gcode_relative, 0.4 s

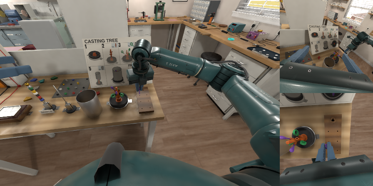R 494 -96 113, 19 1 -98, 10 -99 1, 8. L 452 277 313, 70 -65 -29, -68 -74 2, 110. Base. Camera 109 -17 462, 70 -15 -70, -21 -98 0

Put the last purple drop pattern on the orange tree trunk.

T1 G91 G1 X19.0 Y23.8 Z11.9 A-0.1 B7.9 C-30.7 S0.5
